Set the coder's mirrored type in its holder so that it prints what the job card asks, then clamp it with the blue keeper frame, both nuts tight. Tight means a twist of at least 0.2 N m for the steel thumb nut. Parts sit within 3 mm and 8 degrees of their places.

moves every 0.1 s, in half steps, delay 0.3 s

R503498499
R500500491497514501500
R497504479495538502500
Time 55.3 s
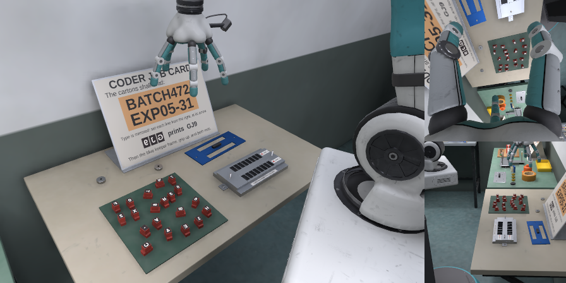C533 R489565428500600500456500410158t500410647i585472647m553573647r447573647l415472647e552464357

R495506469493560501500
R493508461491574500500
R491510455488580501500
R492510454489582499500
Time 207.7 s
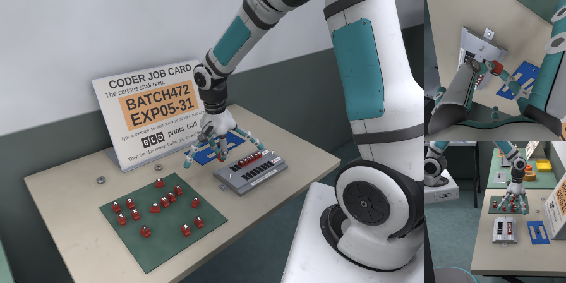C533 R509627431519598502488500599084t500484647i612464629m508514649r431595629l388464629e542494372

R400514455505546509500
R429524467504534506500
R459528480503520504500
R484518492501510503500
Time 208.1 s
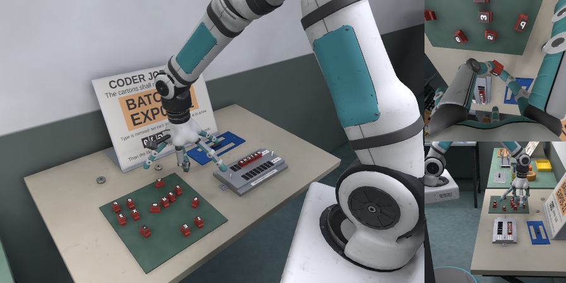C533 R485630420514599501525495597084t500484647i612464629m508514649r431595629l388464629e532498370

R496504498
R502498501
hold
hold
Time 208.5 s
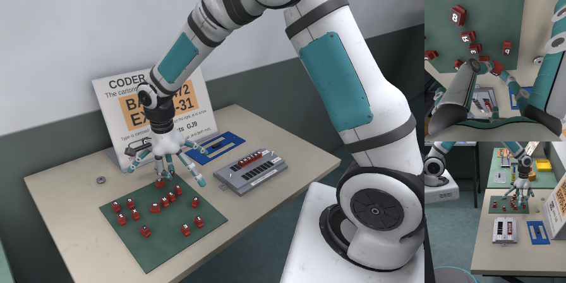C533 R479634418513599501535494594084t500484647i612464629m508514649r431595629l388464629e527501371

hold
hold
hold
R504498502
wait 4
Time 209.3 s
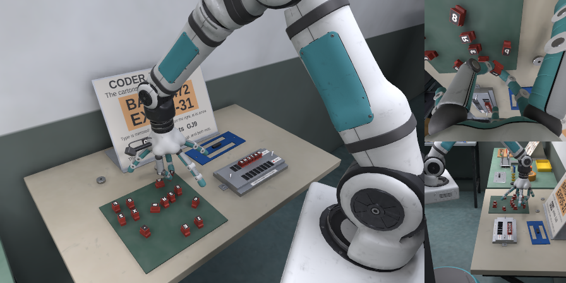C533 R479634418513599501535494594084t500484647i612464629m508514649r431595629l388464629e528501371

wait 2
R503514499500498500500
R501530498500496500500
R500536500500496500500
R502530501
R503518499
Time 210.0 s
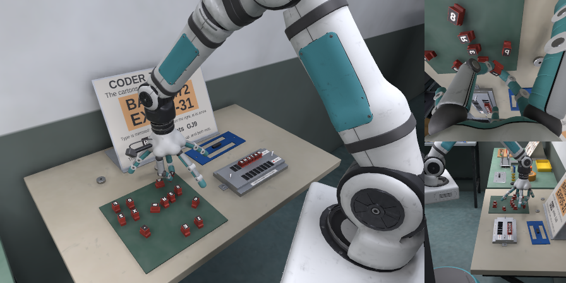C533 R479637418513599501533494594084t500484647i612464629m508514649r431595629l388464629e526502372

hold
hold
hold
Rt500498500m501501500
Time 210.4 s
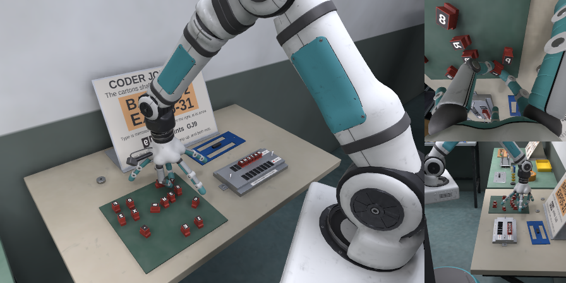C533 R479642418513599501533494594084t500484647i612464629m508514649r431595629l388464629e524504373

hold
Rt500498500m501501500
Rt500498499m501501500
Rt500498500m501501500
Rm502501500
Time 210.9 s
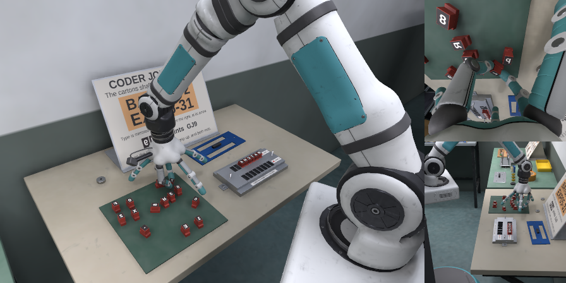C533 R479641418513599501533494594086t500482647i612464629m509515649r431595629l388464629e524504373

Rt500497500
Rm502501500
hold
Rm502501500
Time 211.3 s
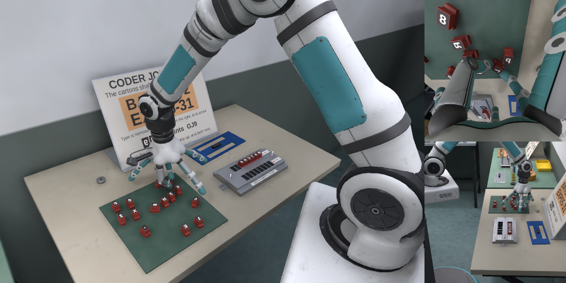C533 R479641418513599501533494594088t500479647i612464629m510516649r431595629l388464629e524504373

hold
Rm501501500
R502494501501500503500m501501500
R504476500501504507500m501502500
R506458501499510511500
R508472502498514517500
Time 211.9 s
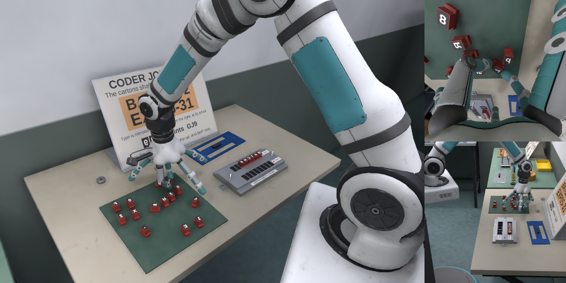C533 R479641418512599502533494594091t500478647i612464629m513517649r431595629l388464629e525504373

R508498502497514519500
R506506501499508511500
Rm500499499
hold
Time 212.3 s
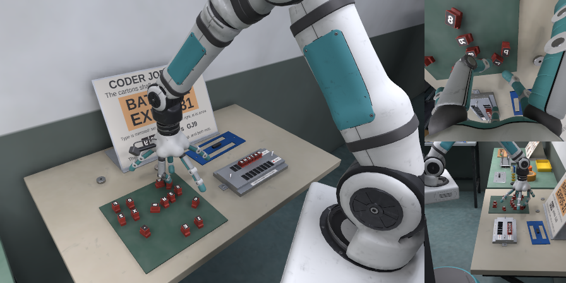C533 R480637418502600500541499591092t500478647i612464629m513519649r431595629l388464629e531499372

hold
Rm499499499
hold
hold
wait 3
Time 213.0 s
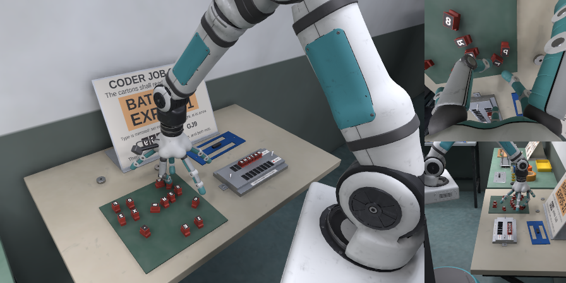C533 R480637418500600500542500591091t500478647i612464629m512517647r431595629l388464629e531499372

R496502498499508502500
R493506496499514502500
R495512497499510502500
R498518499
R500516500
R502512501
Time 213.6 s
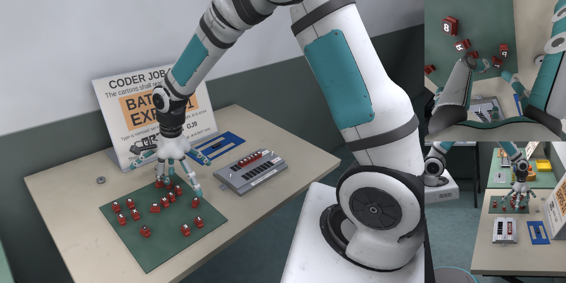C533 R478639418500600500548500588091t500478647i612464629m512517647r431595629l388464629e530500372

R503508499
R503506499
hold
hold
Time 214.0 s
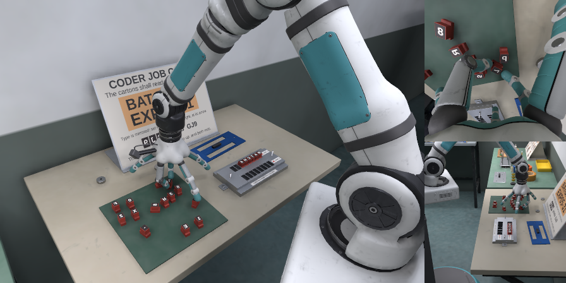C533 R478642418499600500548501588091t500478647i612464629m512517647r431595629l388464629e528502374

hold
Rt500503500m499499500
hold
Rm499499500
Rt500503500m499499500
Rm499499500
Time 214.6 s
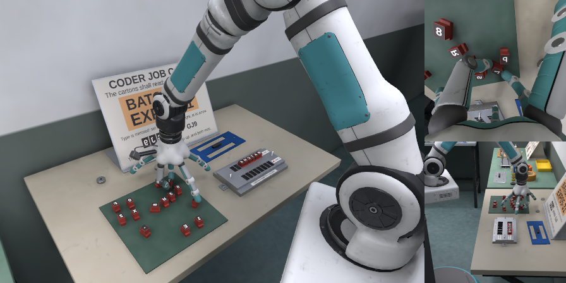C533 R478642418499600500548501588089t500480647i612464629m512516647r431595629l388464629e528502374

Rt500503500m499499500
Rm499499500
Rm499499500
Rm499498500
hold
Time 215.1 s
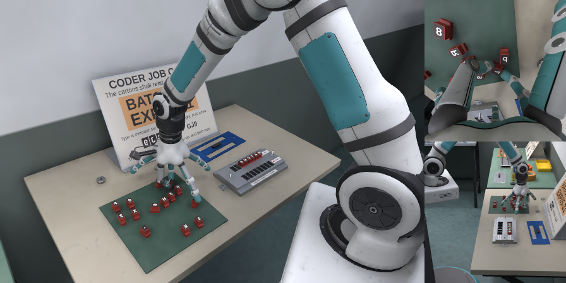C533 R478642418499600500548501588086t500483647i612464629m511515647r431595629l388464629e528502374

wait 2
Rt500501499
Rm499498500
R503494499
R503476499t500501500
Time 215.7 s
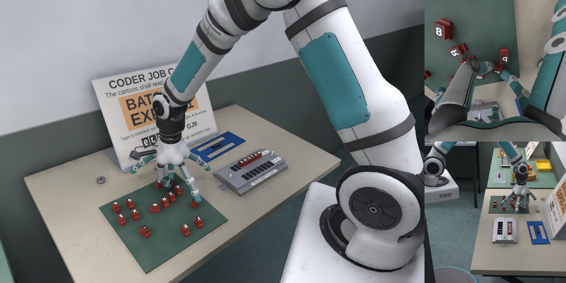C533 R478642418499600500548501588085t500483647i612464629m510514648r431595629l388464629e528502374

R504456500
R519446507501492498500t500502500
R537450516502482496500
R565466527502468492500
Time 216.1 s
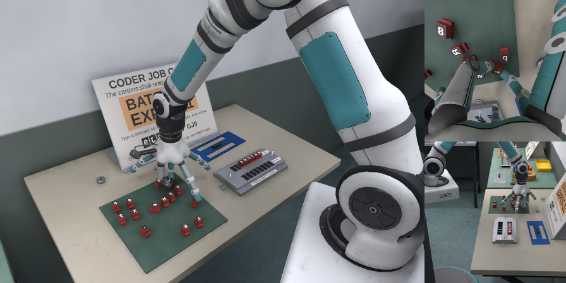C533 R478639418499600500548501588085t500483647i612464629m510514648r431595629l388464629e530500372

R587482536501458489500
R600494542501450489500
R605498545502448487500
R608500544500446487500
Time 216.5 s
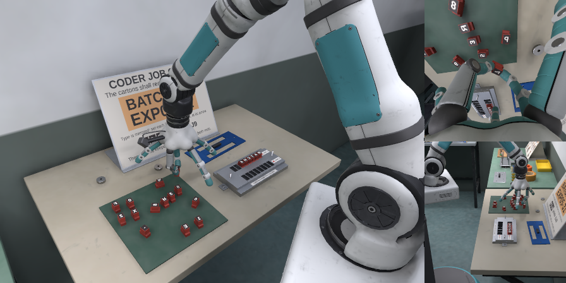C533 R489630422503600501532498595084t500484647i612464629m510514648r431595629l388464629e538495370

R608500544498446486500
R600504541498450486500
R589506537497456487500
R565512527498468490500
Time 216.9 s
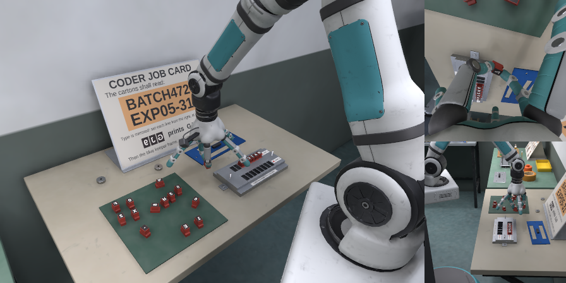C533 R514630433511599504487498599084t500484647i612464629m510514648r431595629l388464629e546493373

R543516517499480493500
R521512508
R506504501501498498500
hold
